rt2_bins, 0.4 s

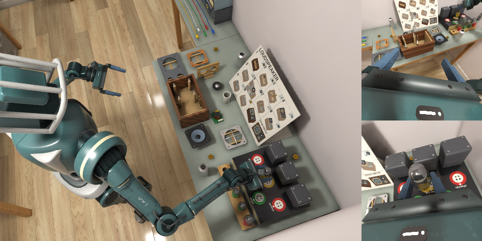R 425 -691 163, 64 -49 -60, -60 -80 1, 44. L 385 71 304, 48 -74 -48, -88 -43 -21, 110. Base. Camera 8 -662 1351, 32 32 -89, 58 -81 -9

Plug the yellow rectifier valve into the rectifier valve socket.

0 131 111 118 128 129 144 201 128 128 128 128 128 128 0 128 128 128
